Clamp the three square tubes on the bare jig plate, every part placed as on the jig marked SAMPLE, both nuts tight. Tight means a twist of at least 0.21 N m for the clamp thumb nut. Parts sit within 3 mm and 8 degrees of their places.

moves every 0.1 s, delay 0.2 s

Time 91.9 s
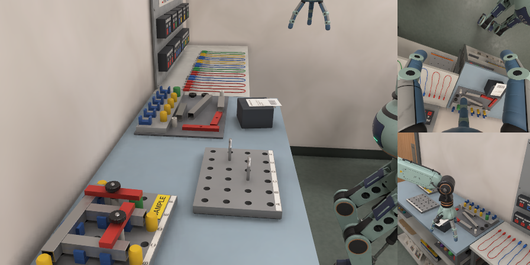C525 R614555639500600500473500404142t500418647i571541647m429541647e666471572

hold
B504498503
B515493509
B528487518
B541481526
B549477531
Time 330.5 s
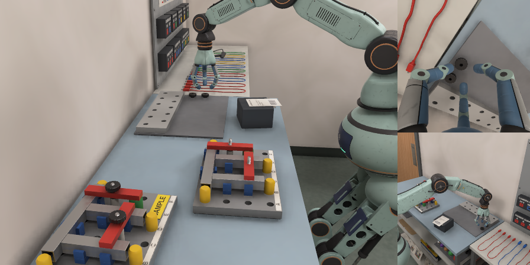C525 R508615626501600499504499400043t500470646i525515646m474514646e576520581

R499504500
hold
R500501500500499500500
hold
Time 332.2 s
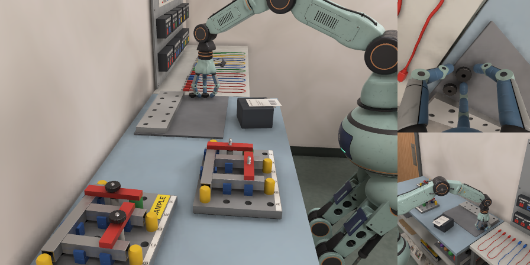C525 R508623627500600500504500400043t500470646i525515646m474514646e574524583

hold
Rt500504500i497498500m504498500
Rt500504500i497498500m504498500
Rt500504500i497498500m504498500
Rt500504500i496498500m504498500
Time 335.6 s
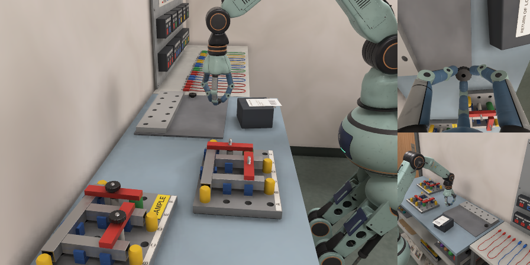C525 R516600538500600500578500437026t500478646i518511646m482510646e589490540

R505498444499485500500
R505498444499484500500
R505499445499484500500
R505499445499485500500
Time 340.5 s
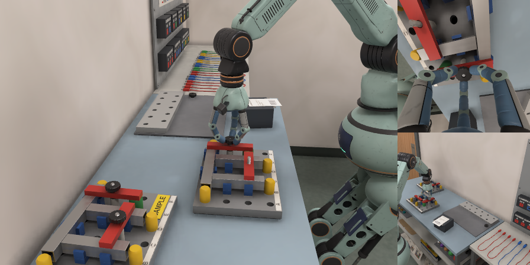C525 R522607479501600500443500582026t500479646i518510646m482510646e586497514

R500500500500556500500
R500501500500556500500
R500501500501555501500
R500501500501552500500
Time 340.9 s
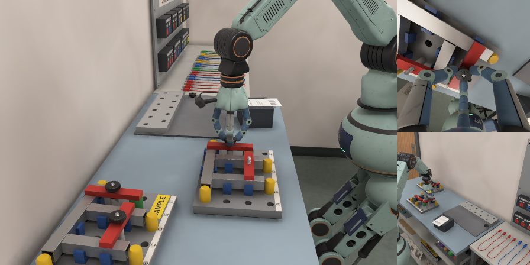C525 R522607479501600500523500597026t500479646i518511646m482510646e586497514

R500501500500533500500
R500501500500512500500
hold
hold
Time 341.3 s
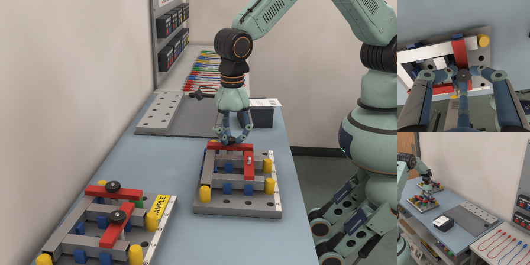C525 R522607479500600500574499567026t500479646i518511646m482510646e586497514

Rt500508497i491495496m509494496
Rt500503499i497498499m503498499
Rt500499500i501501500m499500500
Rt500497500i503502500m497501500
Rt500496500i504502500m496502500
hold
Rm497502500
Rt500499500
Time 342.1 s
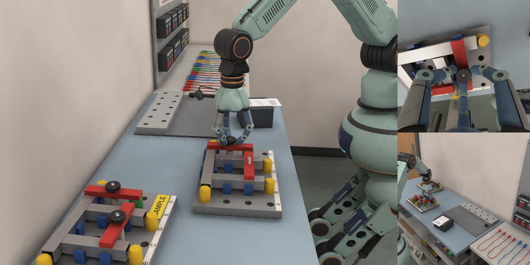C525 R522607479501600501574499567032t500476646i521512646m479511646e586497514

R499499500500496500500t500499500
R499499500500477500500t500499500i501501500
R500500500500456500500m500501500
R501500500499446500500
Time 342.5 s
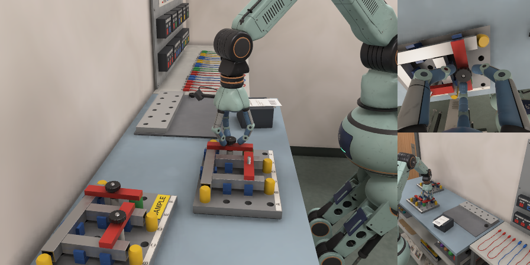C525 R522607479500600501572499569037t500474646i523513646m476513647e586497514

R500500500499445500500
R500500500500444500500
R500500500500444500500
R500500500500444499500
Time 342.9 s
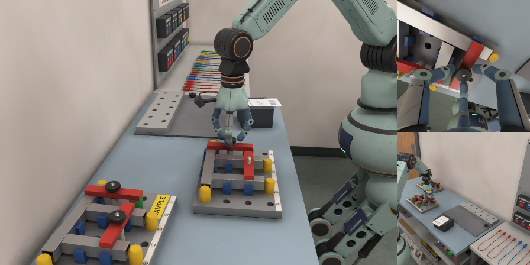C525 R522607479500600500508500600039t500473646i524514646m476514647e586497514

R500500500500444499500
R500500500499444500500
R500500500499445500500
R500500500500444500500
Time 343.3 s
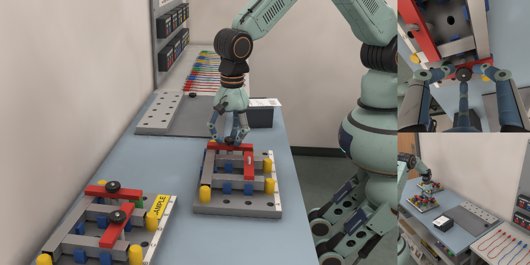C525 R522607479500600501431499572039t500473646i524514646m476514647e586497514

R500501500500445499500
R500500500500444499500
R499500500500444500500
R500500500499444500500
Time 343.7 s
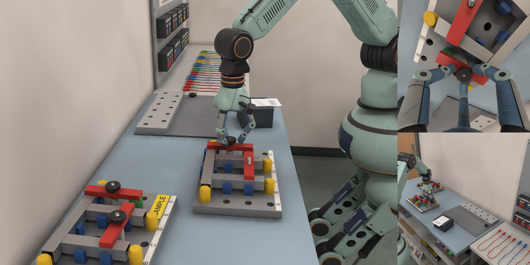C525 R522607479500600501400500498039t500473646i524514646m476514647e586497514

R500500500499444499500
R500500500500445500500
R500500500500445500500
R500500500500444500500
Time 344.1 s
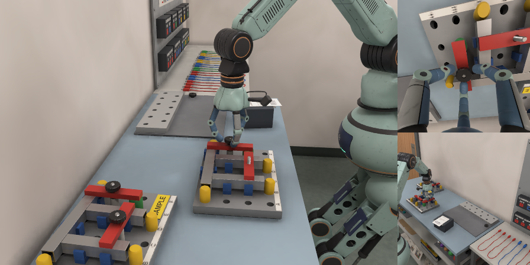C525 R522607479500600500435500424039t500473646i524514646m476514647e586497514

R500500500500445500500
R500500500500444500500
R500500500500444499500
R500500500500444499500
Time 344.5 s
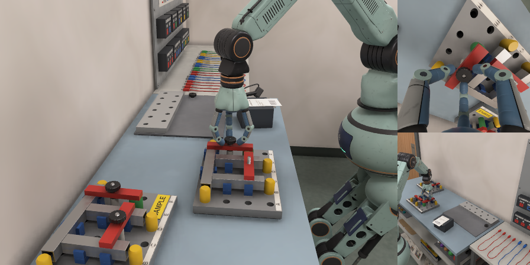C525 R522607479500600501512501401039t500473646i524514646m476514647e586497514

R500500500499445500500
R500500500499444500500
R500500500500445500500
R500500500500444500500
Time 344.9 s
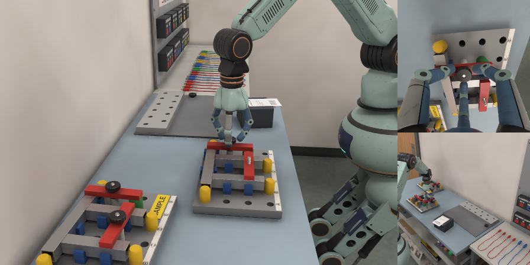C525 R522607479500600500582500443039t500473646i524514646m476514647e586497514

R500500500500448500500
R500500500500468500500
R500500500500489500500
hold
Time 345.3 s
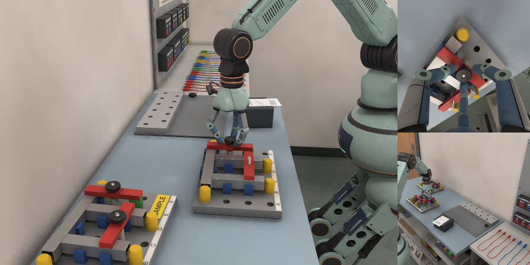C525 R522607479500600501598500521039t500473646i524514646m476514647e586497514

hold
Rt500504500i497498500m504497500
hold
Rt500504500i497498500m504498500
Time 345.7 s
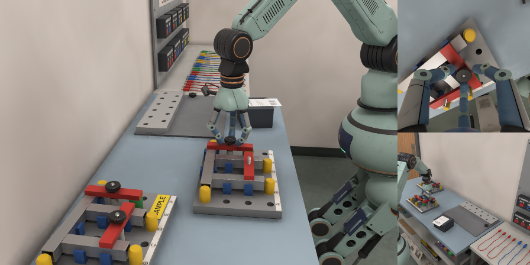C525 R522607479500600501595500531038t500473646i524514646m477514647e586497514

Rt500504500i497498500m505498500
Rt500504500i497498500m502499500
Rt500499500i497498500m500500499
Rt500501500i499499500m503498499
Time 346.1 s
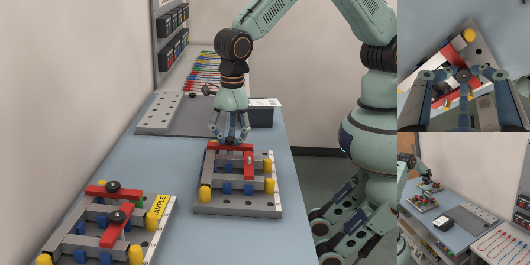C525 R522607479500600501595500531029t500478647i520512646m481511647e586497514

Rt500506498i495497498m508495497
Rt500509496i491495495m512493495
hold
R500500500500504500500t500508497
R500500500500523500500
R500500500500544500500
R500500500500553500500i491495496
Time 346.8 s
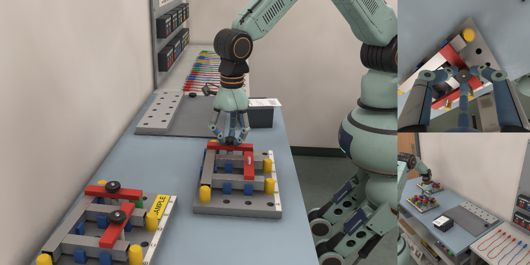C525 R522607479500600501597500524026t500479646i519511646m482511647e586497514

R500500500500555500500t500509496i489495495m512492494
R500500500501556500500t500510496i487494495m513491494
R500500500501555500500i487494494m513490493
R501500500500555500500
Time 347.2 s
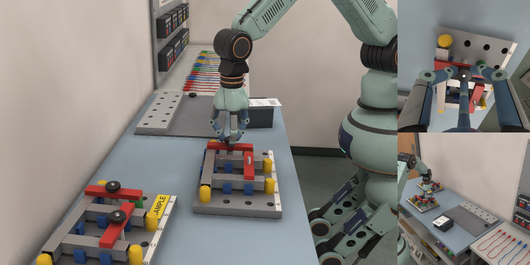C525 R522607479500600500585500447026t500479646i519510646m482511646e586497514

R501500500500556501500
R500500500501555500500t500511495
R500500500501555500500
R500500500500556500500
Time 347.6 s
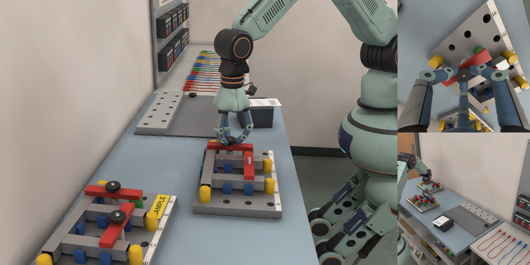C525 R522607479500600501518501402026t500479646i519510646m482510646e586497514

R500500500500555500500
R500500500500555500500
R500500500500555500500
R500500500500556500500
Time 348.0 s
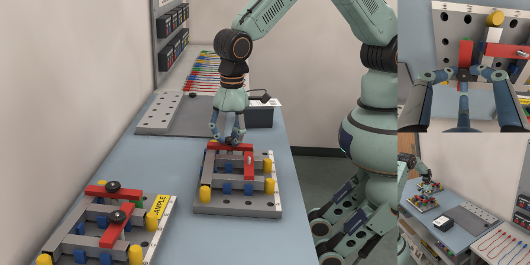C525 R522607479501600501439501420026t500479646i519510646m482510646e586497514

R500500500501555500500
R500500500501555500500
R500500500500556501500
R500500500500556501500
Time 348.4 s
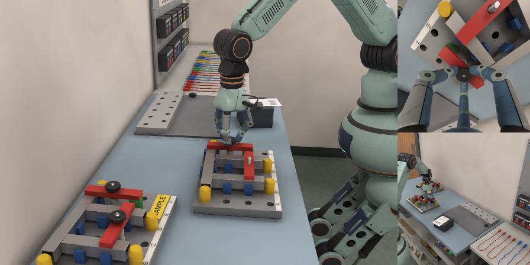C525 R522607479501600501400501491026t500479646i519510646m482511646e586497514

R500500500500555500500i487495494m512490493
R500500500501556500500
R500500500501556500500
R500500500500556500500
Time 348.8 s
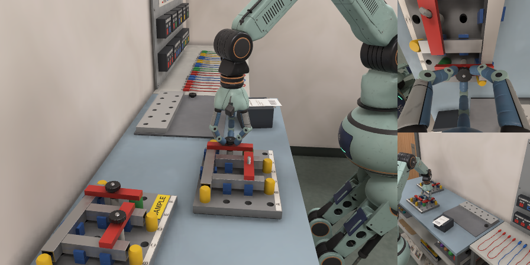C525 R522607479500600500427500568026t500479646i518510646m482510646e586497514

R500500500500555501500
R500500500501555501500
R500500500501555500500
R500500500500555500500
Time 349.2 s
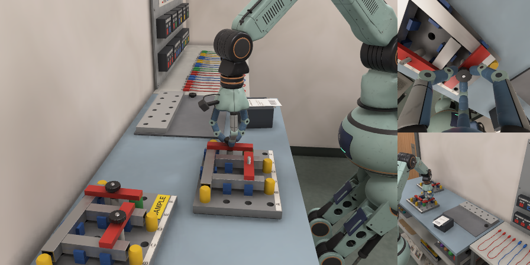C525 R522607479500600501502499600026t500479646i518511646m482510646e586497514

R500500500500552500500
R500499500500532500500
R500500500501511500500
Rt500509496i490495496m511492495
